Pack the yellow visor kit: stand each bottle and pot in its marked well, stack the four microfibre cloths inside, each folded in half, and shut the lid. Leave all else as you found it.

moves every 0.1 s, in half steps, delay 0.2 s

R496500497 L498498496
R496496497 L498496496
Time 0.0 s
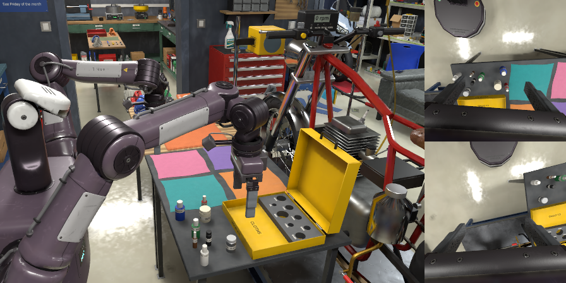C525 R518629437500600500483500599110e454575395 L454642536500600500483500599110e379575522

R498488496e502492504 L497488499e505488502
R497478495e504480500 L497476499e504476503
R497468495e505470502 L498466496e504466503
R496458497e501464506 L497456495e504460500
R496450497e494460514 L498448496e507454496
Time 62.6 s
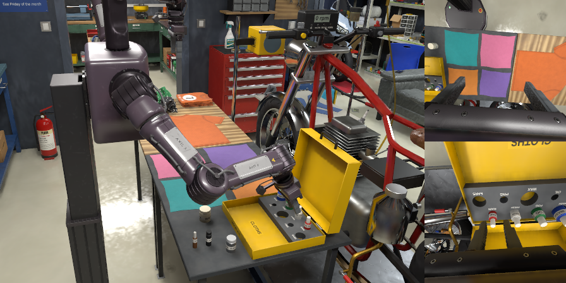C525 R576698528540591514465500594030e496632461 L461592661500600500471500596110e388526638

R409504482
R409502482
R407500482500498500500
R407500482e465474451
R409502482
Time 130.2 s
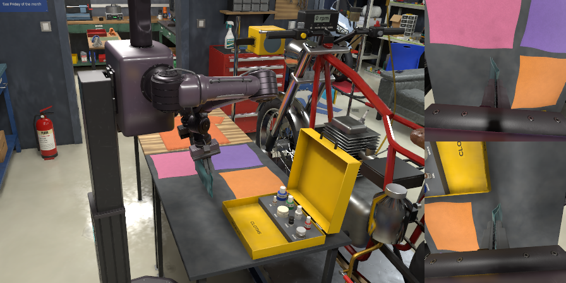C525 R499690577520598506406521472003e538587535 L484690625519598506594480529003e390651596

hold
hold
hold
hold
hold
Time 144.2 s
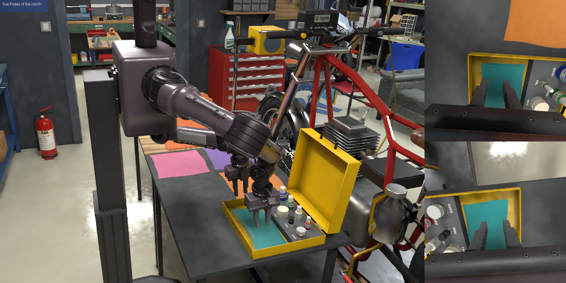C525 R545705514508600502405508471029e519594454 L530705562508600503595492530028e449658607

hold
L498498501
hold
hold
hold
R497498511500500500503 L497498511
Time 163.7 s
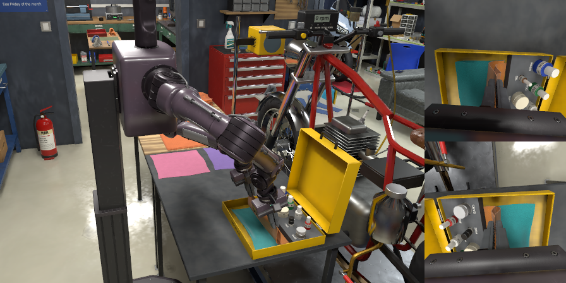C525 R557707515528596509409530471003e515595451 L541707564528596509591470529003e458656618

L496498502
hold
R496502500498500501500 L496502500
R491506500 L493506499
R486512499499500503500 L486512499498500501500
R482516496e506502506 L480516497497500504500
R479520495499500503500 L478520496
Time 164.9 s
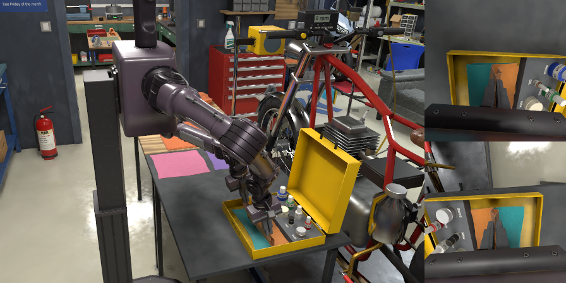C525 R551714513524597508408526471003e517597452 L535714562525596508592473529003e455657619

R478520496500500504500 L478520496
R480518497499500503500 L482518496499500503500
R483516498499500503500 L483518498499500503500
R485516497499500503500 L485516497499500503500
R486512496 L486512499
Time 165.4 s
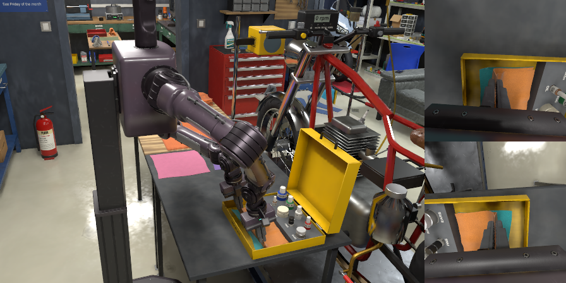C525 R546721511521597507407522470003e517600453 L530721560522597507593477530003e452658619

R487510498498500501500 L487510498498500501500
R491506500 L490508498
L496502500
R498498501
hold
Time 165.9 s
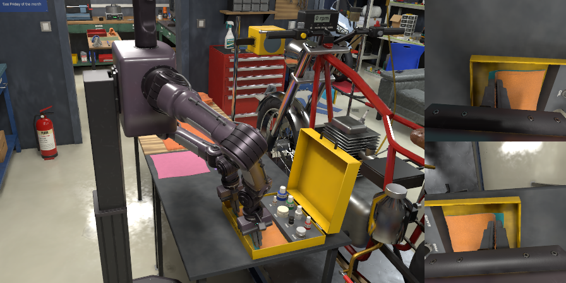C525 R543724510520598506407520470003e517601454 L527724559520598506593479530003e451658618

hold
hold
R498498501500500500512 L498498501500500500512
hold
hold
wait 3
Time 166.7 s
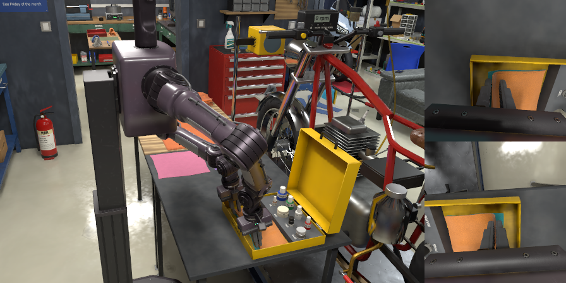C525 R543724510519598506407520470003e517601454 L527724559520598506593479530014e451658618

R496494502 L498494501
R496488502 L498488501
R498480501 L496480502
R497472499 L496474502
R497470499 L498470501
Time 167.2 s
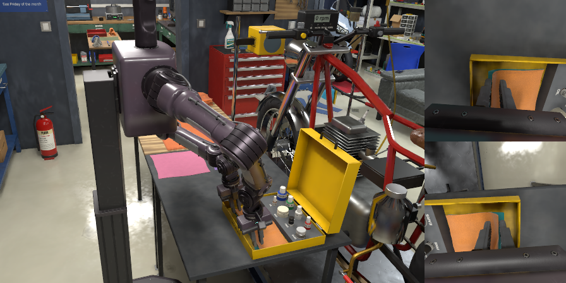C525 R543723511520598506407520470015e517601454 L527723559520598506593479530015e451658618

R499470503 L498468501
R500468504499500503505e502484499 L500468504499500503505
R504464507498502508500 L504466507499500507500
R507464510497502511510 L507466510498500510510
R506464511497502511500 L511464512498500513500
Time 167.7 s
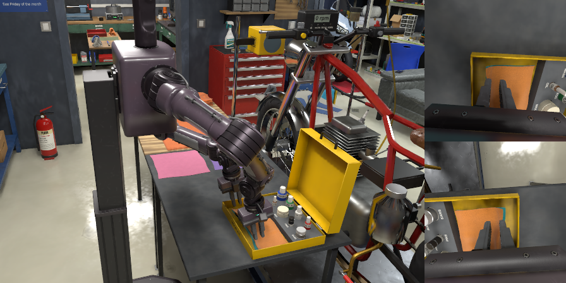C525 R543714511518598506407519470015e515597451 L527714560519598505593481530015e450658617

R506466511497502511505 L508466511497502511514
R506470511498500508500 L507470510498502508500
R505476509497500506500 L505476509499500507500
R501482506498500505500 L501482506498500505500
R499488503 L500490504
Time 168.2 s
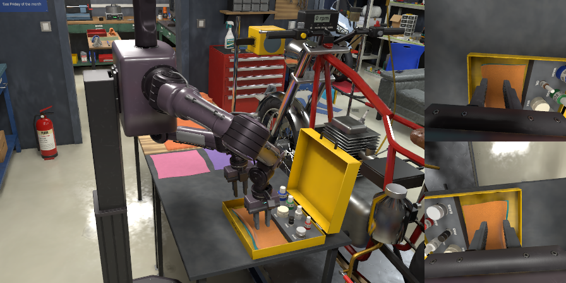C525 R546706513509600503405509471028e518594453 L530706563509600503595491529029e449658609

R498494501498500501500 L499496503501500502500
R496498502498500501503
L498498501500500500500
hold
hold
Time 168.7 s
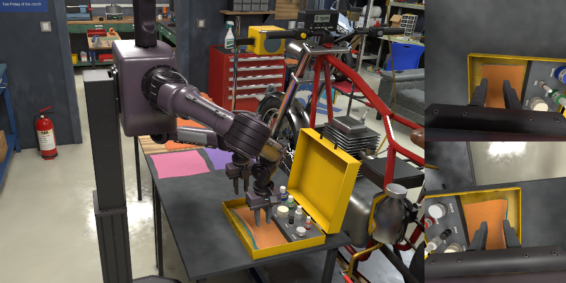C525 R546704514507600502405507471028e519594454 L531704563506600503595493529029e450658606

R498498501500500500503
hold
hold
R498502508501500502496 L494498510500500500503
R495506516499500503491 L491498521498500501507
R495512525497500506500 L486498530
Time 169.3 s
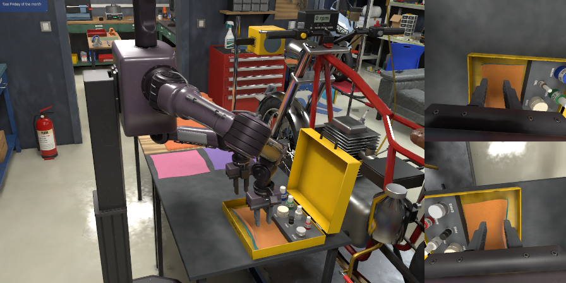C525 R546704514506600502405507471031e519594454 L531704563506600503595493529029e450658606

R495516534496500509493 L484496538499500503513
R494518544495500512500 L482496551498500505500
R493522551496500514494 L477498560498500505506
R495524550497500515500e540516567 L475498559498500505500
R493524547496500514500 L477496555500500504503
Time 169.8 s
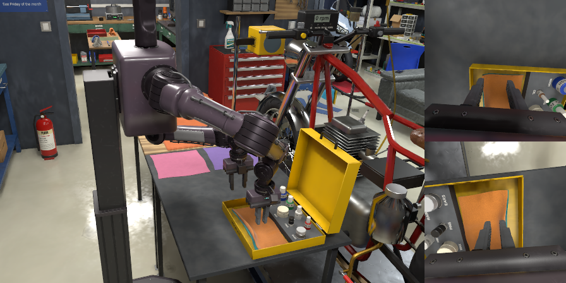C525 R545707520500600500404500471015e526597464 L528703570504600501595495529042e444659607

R493526538495500512500 L477496546499500503500
R491530530497500511500 L478498539e479502507
R490532519497500511500 L479498529e482502509
R489532508498500510503 L482498521
R486526503498500505503 L481498519
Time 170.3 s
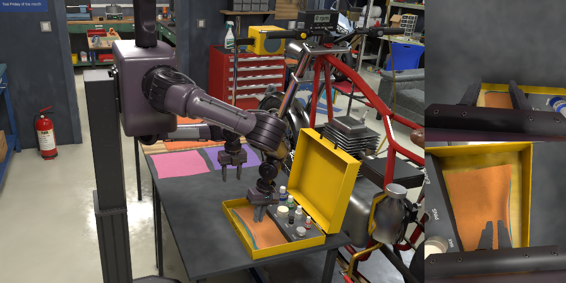C525 R544716533486599496406485471008e534603480 L522703586500600500596500529050e435660607

R484518499499500503503 L481498519
R479510495499500503496 L483500516
R478506493 L486500512
R477504494 L490500510
R475504495 L491500509
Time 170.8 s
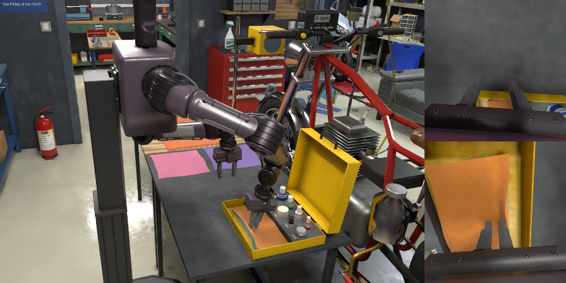C525 R540722534480598494407479471009e535607484 L517703591501600500596500529050e430660608

R475504495 L492498506
R477502494 L490498507
R484492495501500497500 L489498513
R490482498501500497497 L485500515
R496468502501500497500 L482500517
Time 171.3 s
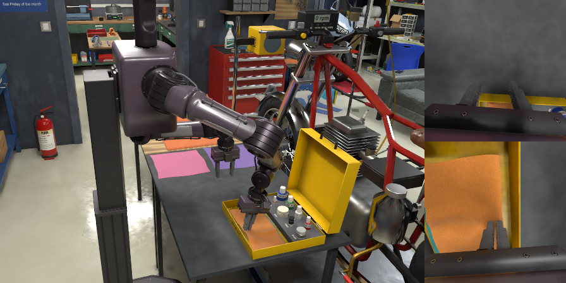C525 R534724532480598494407479471005e533608481 L515703593500600500596500529050e427660608

R499460503502500495510 L479500520
R502458508502500492500 L476498524
R504458512503500489533 L475498525
R504458516504500486500 L478500523
R506460520503500485540e503480496 L483500518
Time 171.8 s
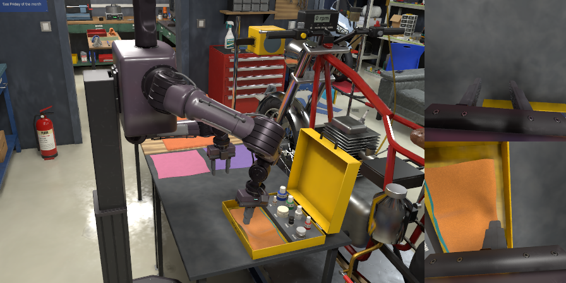C525 R534717532484599495406483471000e532604476 L511703597501600500596500529050e422660608

R505466518503500485530e504480498 L490500510
R504472516502500487521 L496500505
R504478512502500492500
R502484508502500495500 L498498501
hold
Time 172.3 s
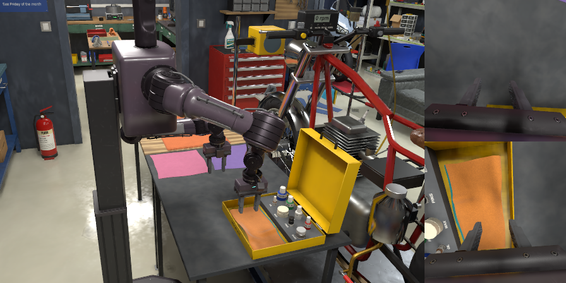C525 R536706536498600499405498470050e532599474 L507703602500600500596500529050e418659608

hold
R496498502
hold
B500501501
B500508506
B501522515
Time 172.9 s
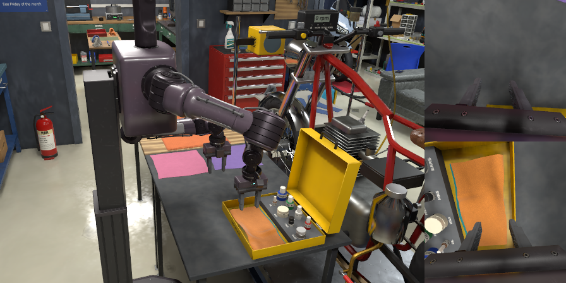C525 R536704537500600500404500470050e532598473 L507703602500600500596500529050e418659608

L495500507 B501536525
B501547533
B501553538
B501554538
B501549534
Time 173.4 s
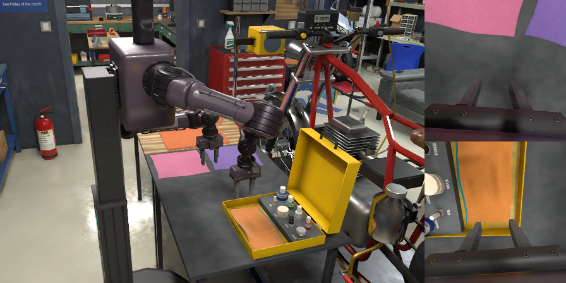C525 R532704563500600500407500462050e534598495 L497703625500600500593500537050e410659620

B500539527
B500525519
B500511509
hold
hold
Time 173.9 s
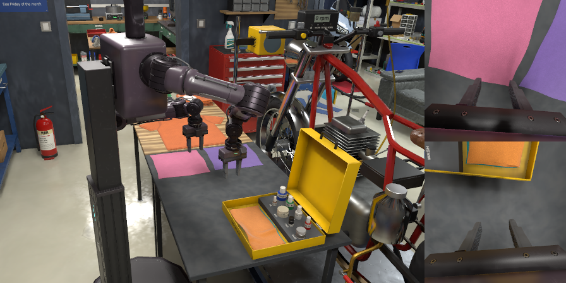C525 R523704595500600499412500453050e532598529 L482703652501600499588499547050e395659640

hold
hold
hold
hold
hold
